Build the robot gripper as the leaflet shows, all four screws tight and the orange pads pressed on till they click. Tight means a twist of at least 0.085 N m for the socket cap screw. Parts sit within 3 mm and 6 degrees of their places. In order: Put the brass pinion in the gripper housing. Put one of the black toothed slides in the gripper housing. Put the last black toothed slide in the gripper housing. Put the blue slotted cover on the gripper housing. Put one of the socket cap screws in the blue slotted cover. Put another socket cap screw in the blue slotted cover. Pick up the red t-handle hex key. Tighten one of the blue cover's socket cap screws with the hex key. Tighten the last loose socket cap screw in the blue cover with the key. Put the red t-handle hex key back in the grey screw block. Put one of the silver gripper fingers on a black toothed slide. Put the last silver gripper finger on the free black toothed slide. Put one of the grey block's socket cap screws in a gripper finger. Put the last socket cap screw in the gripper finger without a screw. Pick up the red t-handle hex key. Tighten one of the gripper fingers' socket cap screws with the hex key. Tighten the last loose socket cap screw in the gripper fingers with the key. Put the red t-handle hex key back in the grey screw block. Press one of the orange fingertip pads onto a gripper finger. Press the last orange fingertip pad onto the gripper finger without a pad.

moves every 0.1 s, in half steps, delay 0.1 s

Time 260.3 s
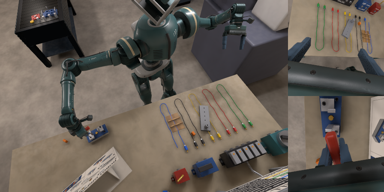C560 R400726315501600499564499423016e390662390 L624680426495568426404477485110e615699515

R500504498500576500500e500504498
R500504498500576500500
R500504498500578500500
R500506498502572500500
R500506500500546500500
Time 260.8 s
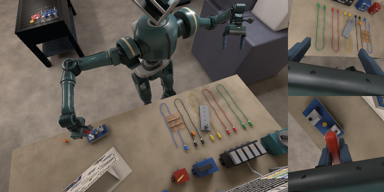C560 R400726315501600499499499400016e390662389 L624680426495567426404477485110e615699515

R500506500500518502500
hold
hold
R498504499
R498502499500500500500
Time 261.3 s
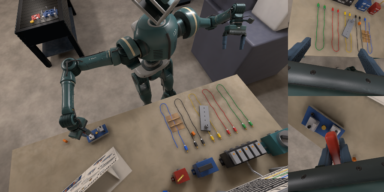C560 R400726314501600499478499402016e390662389 L624680426495568426404477485110e615699515

R498500499
hold
R500500498
hold
hold
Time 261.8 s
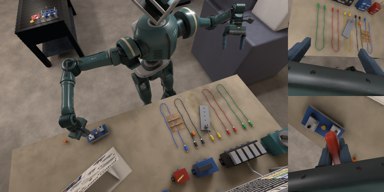C560 R400726314501600500478500402016e390662389 L624680426495568426404477485110e615699515

hold
R500500502
R501500504
R501500504
hold
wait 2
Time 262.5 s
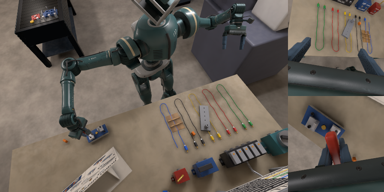C560 R400726315500600499478499402016e390661390 L624680426495568426404477485110e615699515

R500500498
Re500510498
hold
hold
hold
R500500500500546500500
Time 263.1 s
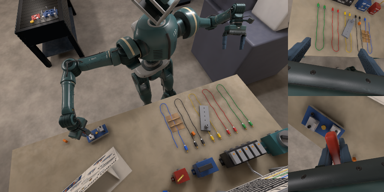C560 R400726314501600499478500402016e390663389 L624680426495568426404477485110e615699515

R500500500500590500500
R500500500500612500500
R500500498502612500500e500502500
R500500498501614498500
R500500500500614498500
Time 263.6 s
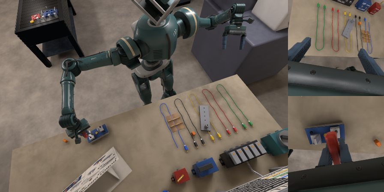C560 R400726314501600500414500449016e390662389 L624680426495568426404477485110e615699515

R500500500500614500500e500502498
R498500500502614500500
R498500500501614498500
R498500500500614500500e499498504
R500500502500612500500
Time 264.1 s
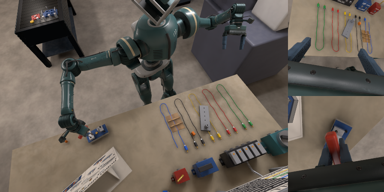C560 R399726314501600500407501538016e390662389 L624680426495568426404477485110e615699515

R500500500502614500500
R500500500502614500500e500500500
R498500500500614500500
R499500502500614500500
R499500502500612498500e499502502
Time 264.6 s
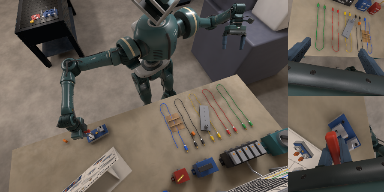C560 R399726314500600500494501600016e390662389 L624680426495568426404477485110e615699515

R500500502500614498500
R500500502502614500500
R500500502502614500500e500498500
R502500500502606500500
R500500500500568500500
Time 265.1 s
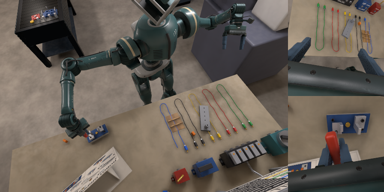C560 R399726315501600500582500558016e390661389 L624680426495568426404477485110e615699515

R500500500500528500500
hold
hold
R500494500500492500500
R500490500500478500500
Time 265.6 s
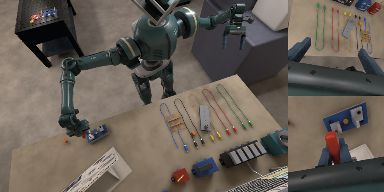C560 R399726315501600500592500540016e390661389 L624680426495568426404477485110e615699515

R500490500500442500500e499504504
R498496500500408500500e499506504
R498500499500390500500
R500500498498388500500
R501500498498386500500e500506498
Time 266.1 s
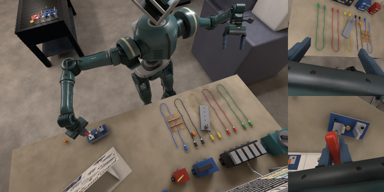C560 R399725315501600500546500589016e390661389 L624680426495568426404477485110e615699515

R500498500499386502500
R500498498499386502500
R501500498500386500500
R501500498500386500500e500504500
R502500500500386500500
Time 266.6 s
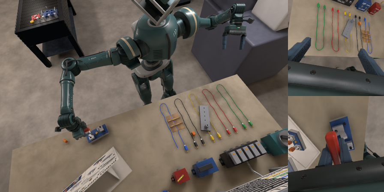C560 R399724314501600500448501586016e390661389 L624680426495568426404477485110e615699515

R502500500498386500500
R502500500498386500500e500502498
R502500500499386502500
R500500502500386502500
R500500502500386500500e500504498
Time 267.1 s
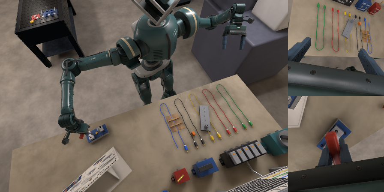C560 R400725314500600499400500500016e390662389 L624680426495568426404477485110e615699515

R502500500500386500500
R502500500498386500500
R502500501500386500500e499504502
R500498502500386500500
R499500502500386500500
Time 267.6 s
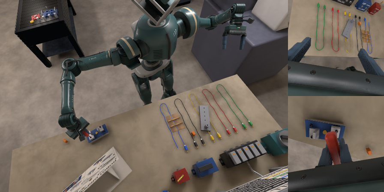C560 R400724314501600499448500415016e390662389 L624680426495568426404477485110e615699515

R499500502500386502500e499500504
R500500502498386500500
R500500502500386500500
R499500502500386500500e500502498
R498498500500386500500
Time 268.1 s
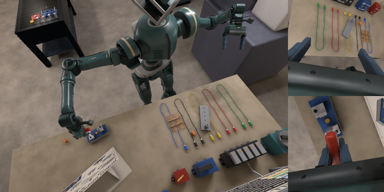C560 R400725315501600500546499411016e390662390 L624680426495568426404477485110e615699515

R498500500498394500500
R498504500500430502500
R500508500
R500508500500496500500
R500506500500508500500
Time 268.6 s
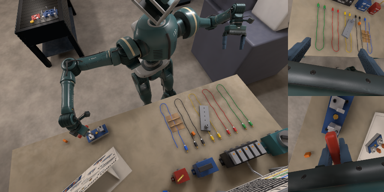C560 R400726315500600500589500454016e390662389 L624680426495568426404477485110e615699515

R500502500500546500500e499508502
R502502500500588500500
R502502500500610500500
R502502500502614500500e500500500
R500502498501616498500
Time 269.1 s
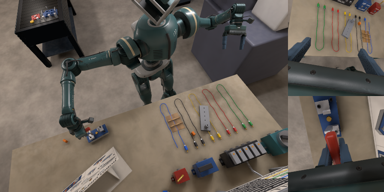C560 R400726315500600499554499416016e390662390 L624680426495568426404477485110e615699515

R500502498501616498500
R500502500500616500500e500500498
R502502500500616500500
R500502500500616500500
R500502498501616498500e500502500
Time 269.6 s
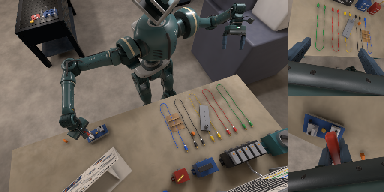C560 R400726314500600499446499416016e390662389 L624680426495568426404477485110e615699515

R500502498501616498500
R500502498502614500500
R498502500502616500500e500498500
R498502500500616500500
R498502500500616500500
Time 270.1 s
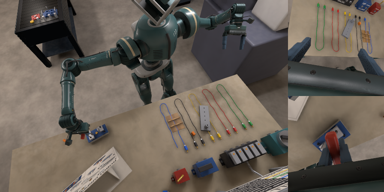C560 R400726314501600499400501504016e390662389 L624680426495568426404477485110e615699515

R498502500502616500500e500500500
R498502500501614498500
R498502500500616498500e499506502
R499502502500616500500
R499502502502616500500
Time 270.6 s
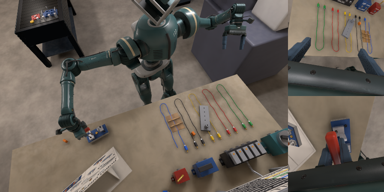C560 R399726314501600499453501588016e390662389 L624680426495568426404477485110e615699515

R499502502502616500500e500498500
R500502500502616500500
R500502502502616500500
R500502502500616500500e499502502
R500502502500616500500
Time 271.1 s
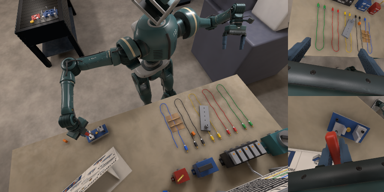C560 R399726315501600500552500586016e390661389 L624680426495568426404477485110e615699515

R500502500501608498500
R500502500501568498500
R500502500500526500500
hold
R500502500500500500500
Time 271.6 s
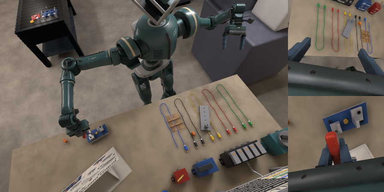C560 R399726315501600499592500539016e390661389 L624680426495568426404477485110e615699515

R500500500
R498496500500492500500
R498490500500478500500
R500490500500444500500e499506504
R500494500500408502500e500506500
R500500498500390502500
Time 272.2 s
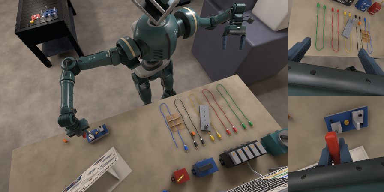C560 R399725315501600500587499549016e390661390 L624680426495568426404477485110e615699515

R499500496498386500500
R500500498498386500500e500504498
R500498500500386500500
R502500500500386500500
R501500498498386500500e500504498
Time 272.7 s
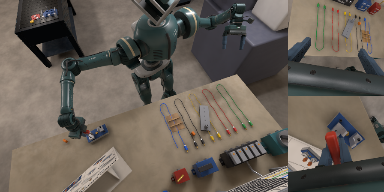C560 R399725315501600500497500600016e390661389 L624680426495568426404477485110e615699515

R501500498498386500500
R500500500499386502500
R500500500500386502500e500502500
R502498500500386500500
R502500500500386500500
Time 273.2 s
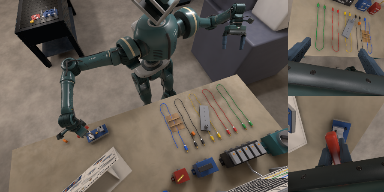C560 R399725314500600499419501558016e390662389 L624680426495568426404477485110e615699515

R502500500498386500500e500502498
R502500500498386500500
R502500501500386500500
R500500502500386500500e499504502
R500500502500386500500
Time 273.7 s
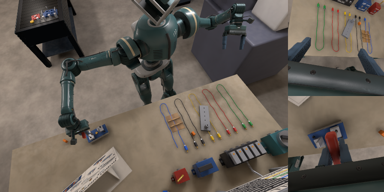C560 R400725314501600499408500460016e390662389 L624680426495568426404477485110e615699515

R500500502498386500500
R500500502499386502500e499502502
R500498502500386500500
R500500502500386500500
R498500500500386500500e500500500
